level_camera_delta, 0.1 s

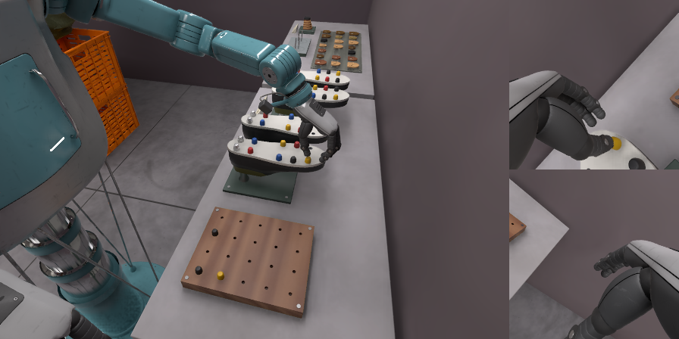R -199 346 96, 0 100 0, 94 0 -34, 96, tips 15 -12 123, 21 106 124, 4 106 125. L 141 448 536, 0 100 0, -92 0 39, 23, tips 15 -28 125, 24 -66 125, 6 -66 126. Base. Camera 586, -1 68 73, 100 1 0

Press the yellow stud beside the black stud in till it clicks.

L503513501500500500499t500500500i500500500m500500500 B500500500
